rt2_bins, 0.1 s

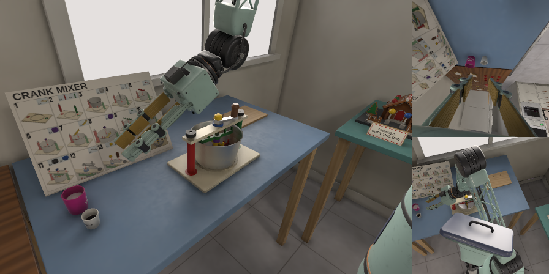R 479 575 193, -14 80 -58, -98 -17 -1, 50. Base. Camera -10 607 488, 78 -37 -51, -41 -91 3

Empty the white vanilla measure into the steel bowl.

0 123 146 118 125 129 128 182 128 128 128
